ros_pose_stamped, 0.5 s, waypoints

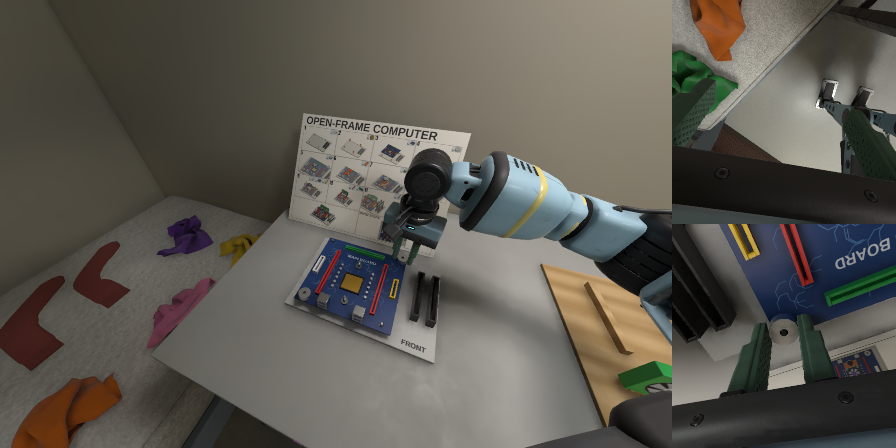R 529 -225 47, 0 1 -100, 67 75 0, 24. L 358 460 102, -1 0 -100, 0 -100 0, 110. Base. Camera 221 -14 442, 74 -13 -66, -17 -99 0
right_pose: {position: {x: 0.5287, y: -0.2250, z: 0.0468}, orientation: {x: -0.356, y: -0.934, z: -0.003, w: 0.002}}
right_gripper: {position: 0.0238}
left_pose: {position: {x: 0.3578, y: 0.4602, z: 0.1023}, orientation: {x: 1.000, y: 0.000, z: -0.004, w: 0.002}}
left_gripper: {position: 0.1100}
base: {forward: 0.0000, left: 0.0000, turn_left: 0.000}

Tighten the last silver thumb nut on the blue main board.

right_pose: {position: {x: 0.5287, y: -0.2247, z: 0.0461}, orientation: {x: -0.774, y: -0.633, z: 0.002, w: 0.005}}
right_gripper: {position: 0.0188}
left_pose: {position: {x: 0.3581, y: 0.4601, z: 0.1033}, orientation: {x: 1.000, y: 0.000, z: 0.000, w: 0.000}}
base: {forward: -0.0002, left: -0.0002, turn_left: 0.000}
